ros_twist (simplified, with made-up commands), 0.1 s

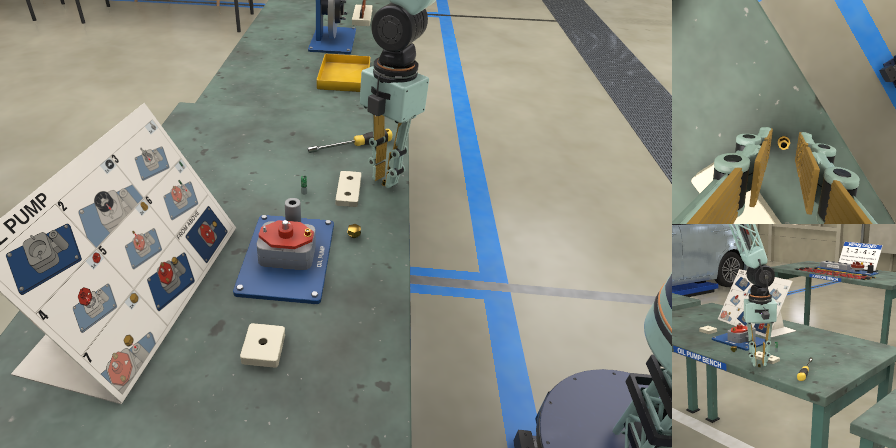R 692 -297 33, 0 0 -100, -76 65 0, 28. Camera 714 712 691, 7 -77 -63, -99 -10 2

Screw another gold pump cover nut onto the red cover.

twist: {linear: {x: 0.000, y: 0.000, z: -0.016}, angular: {x: 0.00, y: 0.00, z: 0.00}}
gripper: {position: 0.028}
